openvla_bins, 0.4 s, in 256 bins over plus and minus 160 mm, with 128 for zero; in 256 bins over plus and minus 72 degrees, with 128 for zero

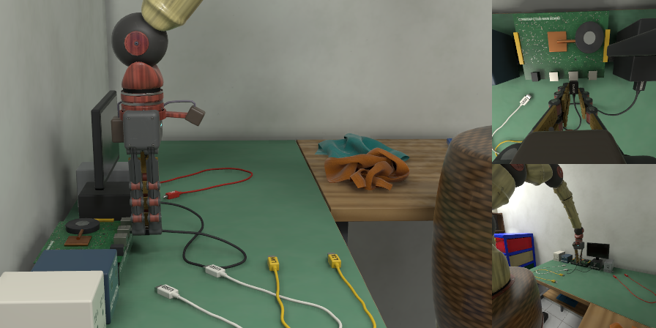R -155 87 1108, 0 97 26, -6 -26 96, 18. Base. Camera 432, 0 -97 -26

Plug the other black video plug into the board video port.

125 128 128 128 128 128 0 128 128 128
